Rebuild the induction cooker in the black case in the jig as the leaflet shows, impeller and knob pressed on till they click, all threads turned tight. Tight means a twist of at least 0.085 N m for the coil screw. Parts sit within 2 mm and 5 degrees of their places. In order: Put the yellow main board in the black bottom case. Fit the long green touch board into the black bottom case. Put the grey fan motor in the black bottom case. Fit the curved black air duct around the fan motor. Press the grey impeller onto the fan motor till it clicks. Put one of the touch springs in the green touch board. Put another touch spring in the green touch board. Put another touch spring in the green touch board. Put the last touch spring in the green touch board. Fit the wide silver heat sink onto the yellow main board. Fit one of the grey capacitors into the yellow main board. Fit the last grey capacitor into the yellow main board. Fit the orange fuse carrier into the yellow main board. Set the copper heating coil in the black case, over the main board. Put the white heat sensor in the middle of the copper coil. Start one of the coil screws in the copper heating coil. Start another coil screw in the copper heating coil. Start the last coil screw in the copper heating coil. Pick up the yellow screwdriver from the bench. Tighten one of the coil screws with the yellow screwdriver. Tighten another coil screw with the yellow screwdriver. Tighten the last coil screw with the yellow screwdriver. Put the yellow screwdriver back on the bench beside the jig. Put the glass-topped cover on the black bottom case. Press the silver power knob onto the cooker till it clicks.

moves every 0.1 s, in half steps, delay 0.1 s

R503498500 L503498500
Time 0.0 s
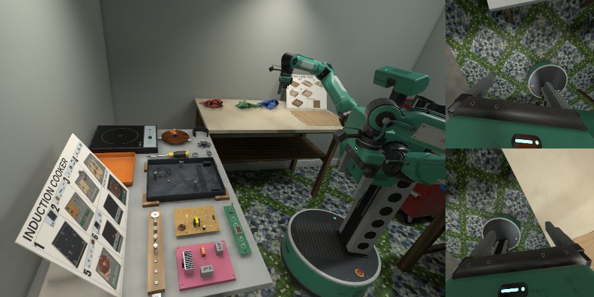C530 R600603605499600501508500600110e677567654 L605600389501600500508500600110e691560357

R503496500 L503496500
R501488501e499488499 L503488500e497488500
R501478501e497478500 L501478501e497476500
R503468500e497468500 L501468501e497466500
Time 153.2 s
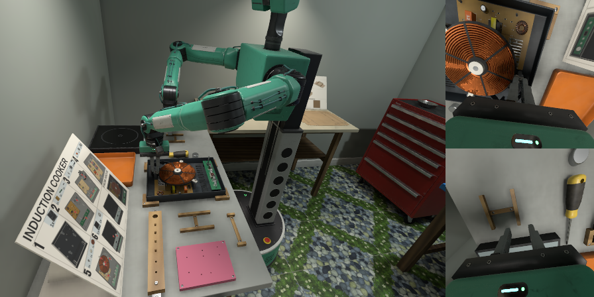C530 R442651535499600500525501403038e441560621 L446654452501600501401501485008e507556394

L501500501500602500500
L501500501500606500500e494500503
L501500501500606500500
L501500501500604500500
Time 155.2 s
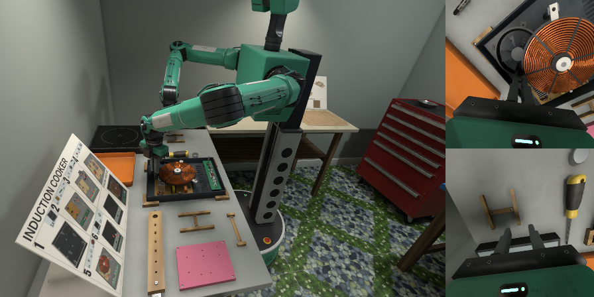C530 R442651535498600500525501403038e441560621 L446654451500600500574500433007e505553396

L501500501500604500500e494500503
L501500501500606500500
L501500501500608500500
L501500501500598500500e497502503
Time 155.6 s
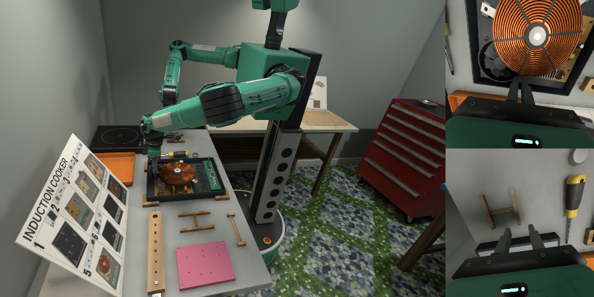C530 R442651535499600500525501403038e441559620 L446654451500600500504500400007e505553396

L501500501500562500500
hold
hold
hold
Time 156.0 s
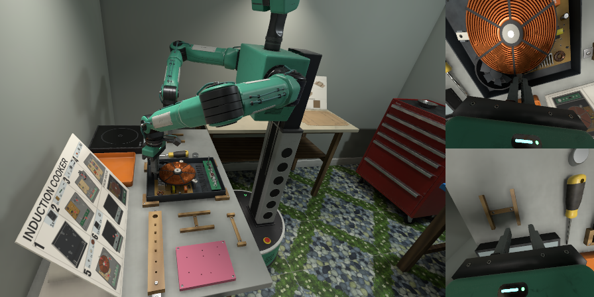C530 R442651535498600500525501403038e441559621 L446654451500600500477500403007e505553396

L501500501500500500511
hold
hold
hold
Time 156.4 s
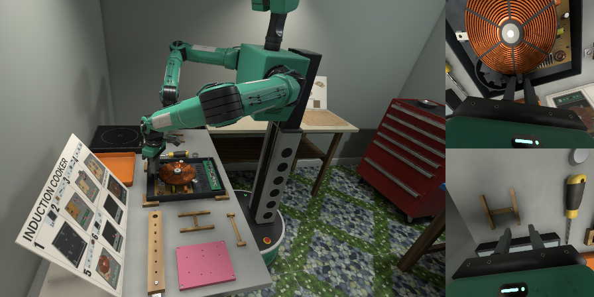C530 R442651535499600500525501403038e441559621 L446654451501600500476501403018e505553396

L504492499500498500500
L506474489500490500500
L509456472500480500500
L516466439500460500500e544482468
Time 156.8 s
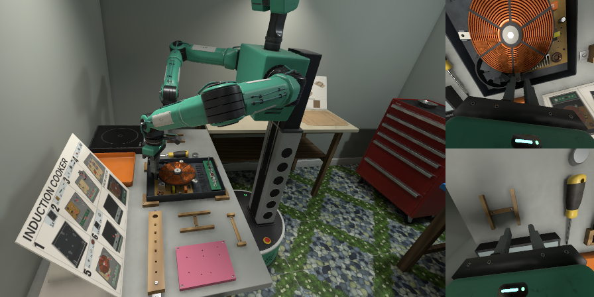C530 R442651535499600500525501403038e441559621 L446649448501600500484500401018e508551393

L527488410500440500504e557492461
L530498399500432500500e566500458
L530500396500430500500e564506463
L528498400500432500500e561504468
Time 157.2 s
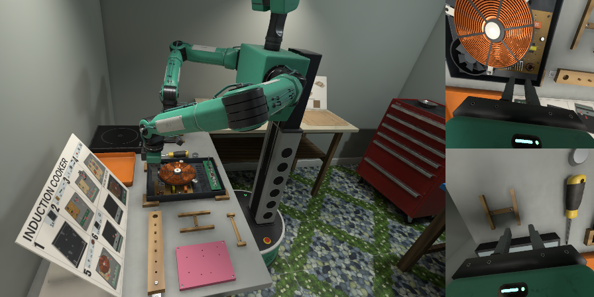C530 R442651535499600500525501403038e441559621 L452648427500600501532501405022e523550384

L528498400500432500500e561506471
L527498401499432499500e551504478
L527498399499430499500e553508479
L527498399500432500500e558522480
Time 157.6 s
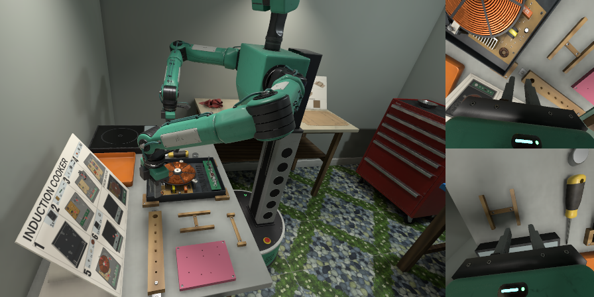C530 R442651535499600500525501403038e441559621 L458648405501600501576500435022e536551378

L530498399500432500500
L530498401499432499500
L528496400497432500500
L528498400497432500500
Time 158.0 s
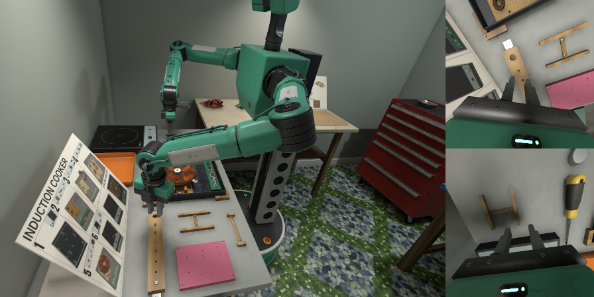C530 R442651535498600500525501403038e441559621 L464648382500600501598500482022e548554375

L528498400499432499500e518504496
L527498399500430500500e510498499
L528498400499432501500
L528496403497432500500
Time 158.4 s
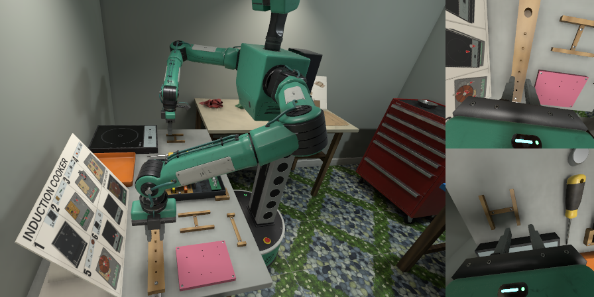C530 R442651535499600500525501403038e441559621 L469649359500600501594499534022e553555374

L527498404499434499500
L521508424499448499500
L513516448497464500500
L507510476499482501500
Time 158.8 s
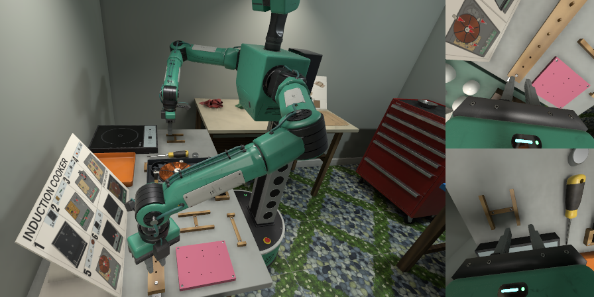C530 R442651535498600500525501403038e441559621 L474651342501600501573499568022e552557374

hold
L503496503
L503498503
hold
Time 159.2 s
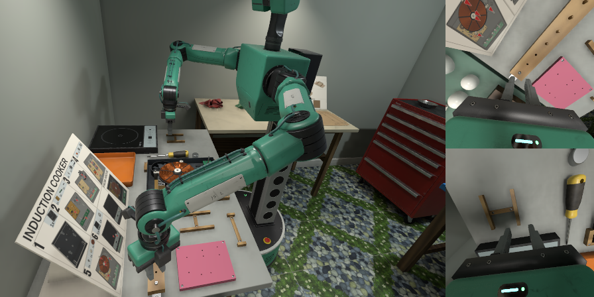C530 R442651535498600500525501403038e441559621 L474651341500600501571499570022e552558374

hold
L500516503
L500534503e477510505
L500538503e472508505
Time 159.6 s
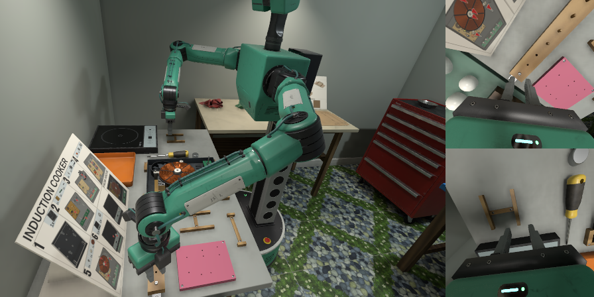C530 R442651535498600500525501403038e441559621 L474655341501600501571499570022e550559374

L501532501e477510505
L501526501e482518504
L503522503
L503512503
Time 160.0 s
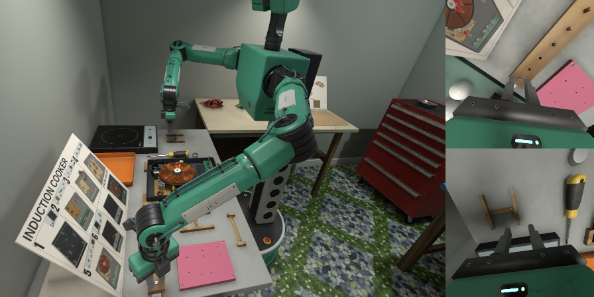C530 R442651535498600500525501403038e441559621 L474662341501600501571499570022e547561375

L501502501500500500478
hold
hold
hold
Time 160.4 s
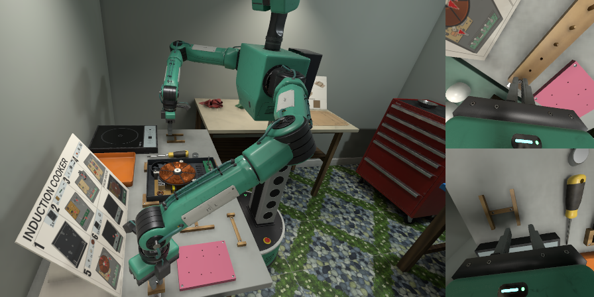C530 R442651535499600500525501403038e441559621 L474663341501600501571499570008e547562375

L503492503
L503466503
L501436507499498501500
L501418521499490501500
L501416544499480499500
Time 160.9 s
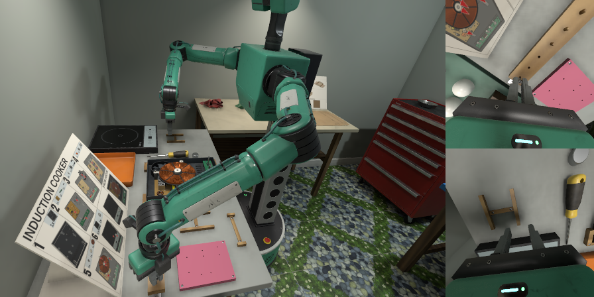C530 R442651535499600500525501403038e441559621 L474654342500600500570500571008e553557374

L499442574501468499500e521472499
L497476595501456499500
L497492606501450499500
L497498609500450500500
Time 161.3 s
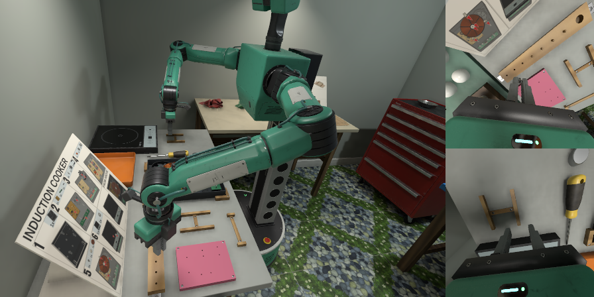C530 R442651535499600500525501403038e441559621 L473644358501600500548500588008e558553373

L497498609500452500500
L497498609503450500500e483492503
L497498609503450500500
L496498607500450500500
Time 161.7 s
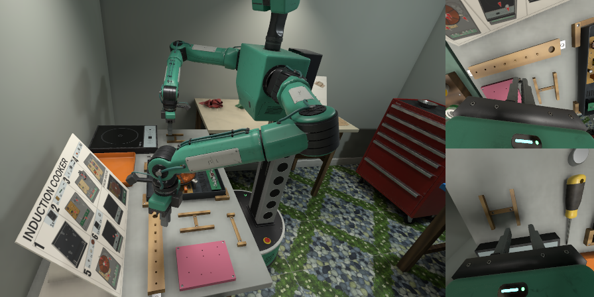C530 R442651535499600500525501403038e441559621 L473644382501600500513500599008e557552374

L499498610500450500500
L497498609501450501500e462494507
L497498609501450501500e455494508
L497496606500450500500e445496512
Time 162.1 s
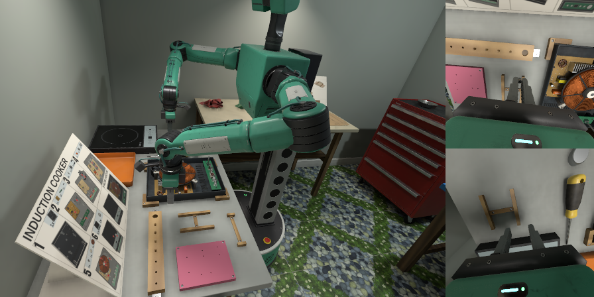C530 R442651535498600500525501403038e441559621 L472644405500600500475500597008e550551375

L499498607501450499500e439496515
L497498609503448500500e436496518
L496498607501450501500e435496519
L497498606500450500500e429502525
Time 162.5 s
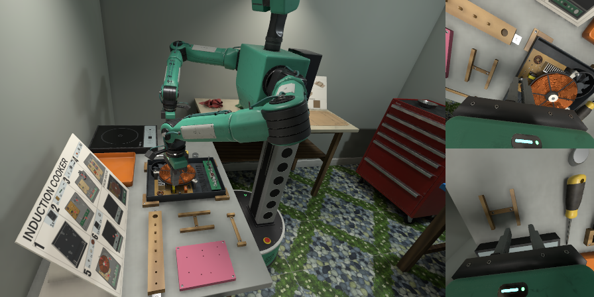C530 R442651535499600500525501403038e441559620 L471644428501600501440500580008e537550378

L499498607500450500500e423502530
L497496609500450500500e422506534
L497496609501450501500e419504540
L499500607501450501500e420508544
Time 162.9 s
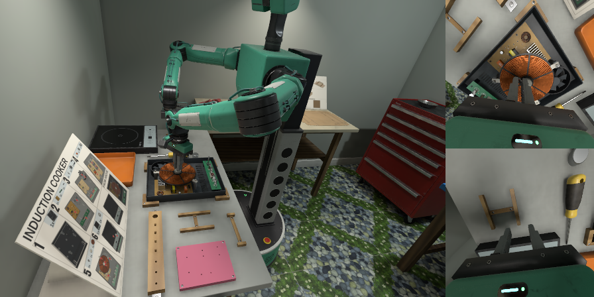C530 R442651535499600500525501403038e441559620 L470644452501600500415501553008e520551386

L499504607501450501500e417512553
L500514600501452499500e420520558
L498522572500466500500
L501534541500480500500
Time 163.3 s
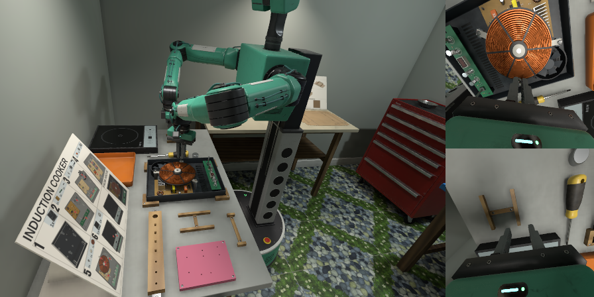C530 R442651535499600500525501403038e441559621 L470646474501600501402501520008e503554397

L503524514
L503508503501498501500
hold
hold
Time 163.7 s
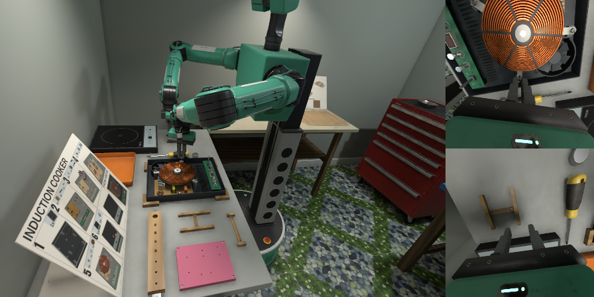C530 R442651535498600500525501403038e441559621 L470650477501600501401501514008e502557398

hold
hold
L501498499
hold
L501500499
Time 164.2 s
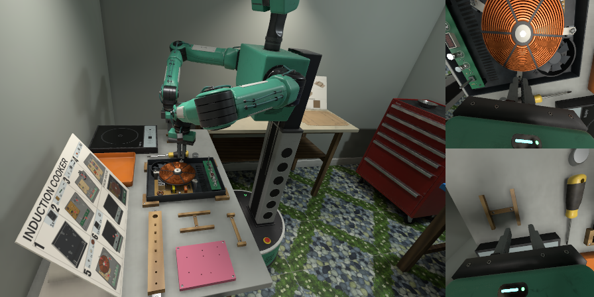C530 R442651535499600500525501403038e441559621 L469650477501600501401501514008e502557398

hold
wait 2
L503500503
L503504503
L503506503
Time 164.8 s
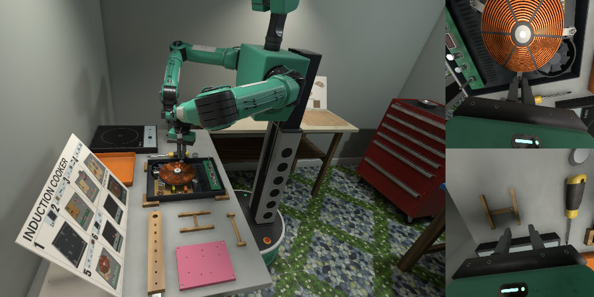C530 R442651535499600500525501403038e441559621 L469651477501600501401501514008e502557399

L501506501
L503508500
L503510500500508500500
L503508500500544500500
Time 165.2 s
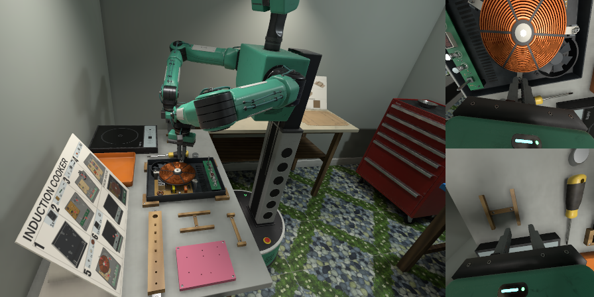C530 R442651535499600500525501403038e441559621 L470653477501600501401501515008e501559399

L503502500500584500500e490488510
L503500500500602500500
L503500500500604500500e491484508
L503500500500604500500
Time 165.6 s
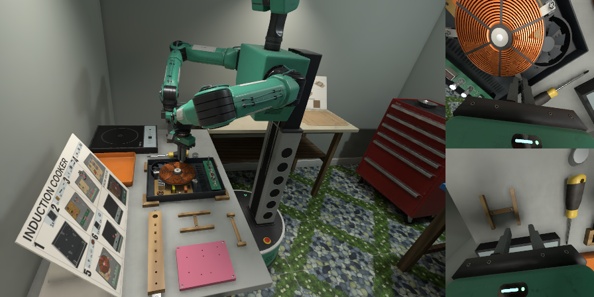C530 R442651535499600500525501403038e441559620 L470654477501600501428500570008e500555400

L503500500500606500500e491482508
L503500500500606500500
L503500500500606500500e491480508
L501500499500606500500
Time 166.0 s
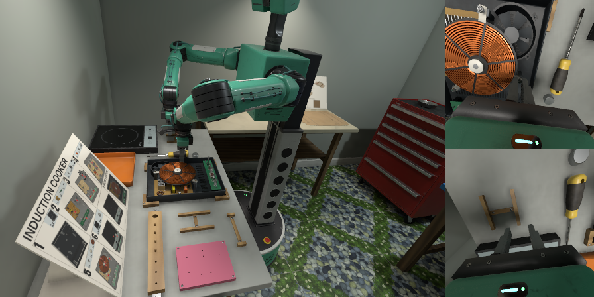C530 R442651535499600500525501403038e441559621 L470654477501600501501499600008e499551402

L501500499500604500500
L501500499500604500500
L501500499500606500500e500508500
L501500499499606501500
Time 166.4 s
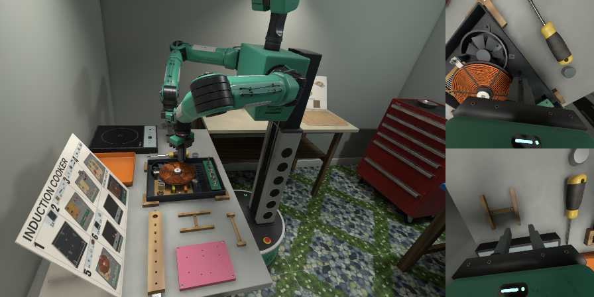C530 R442651535499600500525501403038e441559621 L470654476501600500573499569008e498550402

L501500499499604501500
L501500499500606500500
L500500500500606500500e500510500
L500500500500606500500
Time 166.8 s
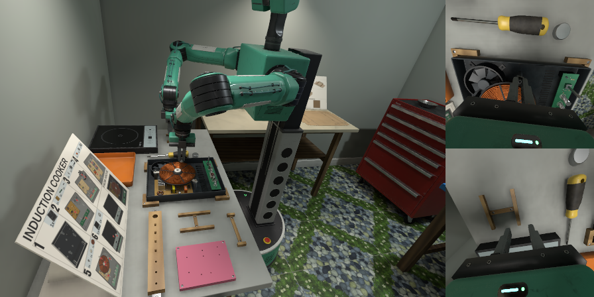C530 R442651535499600500525501403038e441559621 L470654476501600500600499495008e498550403

L500500500500606500500
L500500500500606500500
L500500500500604500500e504510493
L500500500500606500500
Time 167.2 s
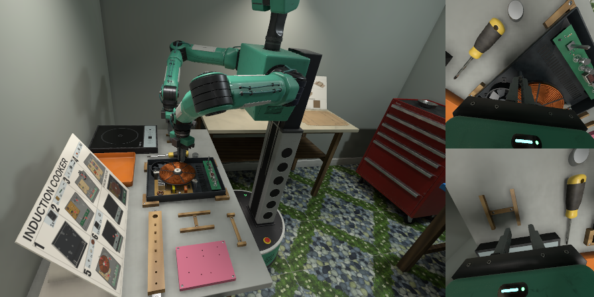C530 R442651535499600500525501403038e441559620 L469654476501600500566499425008e498550403

L500500500501608501500
L500500500501604501500
L501500501499606501500e497506503
L501500501499606501500e501510496
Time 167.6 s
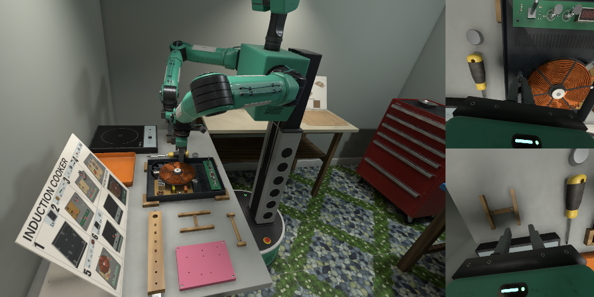C530 R442651535498600500525501403038e441559621 L469654477501600501491501400008e498550403

L501498501501598501500
L501498501501562501500
L500498500500522500500
hold
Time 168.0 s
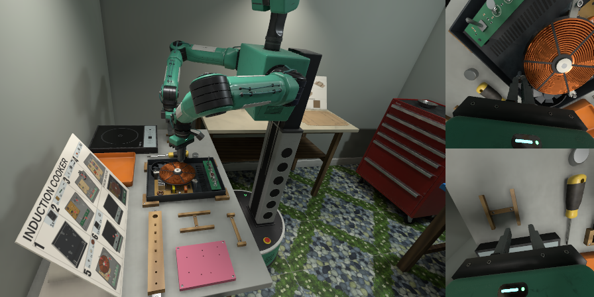C530 R442651535499600500525501403038e441559620 L469654477501600501438501421008e498550403

hold
R509500472 L500498500500498500510
R516504442 L500494500
R522508422 L501472499
